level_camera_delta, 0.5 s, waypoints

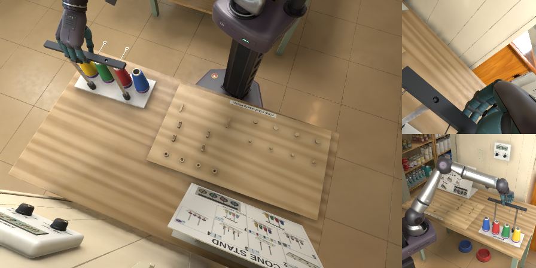R -346 609 480, -9 100 2, -27 -1 -96, 19, tips 15 28 124, 21 62 125, 4 62 125, -13 61 121, -28 58 109. Base. Camera 871, 2 94 34, 100 -2 0

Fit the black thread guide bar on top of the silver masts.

R500511500500500500486t500521493i499486495m500495498r500499500l500500500 B500500500
